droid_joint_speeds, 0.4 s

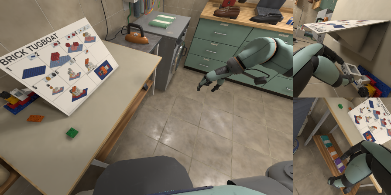R joints 40 90 -34 111 -79 76 104, 398 -301 1024, -1 0 -100, 18 98 0, 32, tips 12 9 104, 13 69 105, 5 37 62. L joints 21 108 -18 85 149 -70 -44, 445 534 1106, 14 22 -97, -67 74 7, 17, tips 13 -18 105, 13 -57 106, 5 -38 53. Torso joints 274. Base. Camera 116 -8 1393, 58 -7 -81, -11 -99 1

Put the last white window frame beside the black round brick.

[0.00, 0.00, 0.00, 0.00, 0.00, 0.00, 0.00, 0.61, 0.000, 0.000, 0.000, 0.000, 0.000, 0.000, 0.000, 0.000, 0.000, 1.01, -0.98, -0.28, -1.20, -0.65, -0.61, 0.28, 0.98, 0.005, -0.002, -0.002, 0.000, 0.000, 0.000, 0.000, 0.000, 0.000, 0.000, 0.000, 0.000, 0.000]
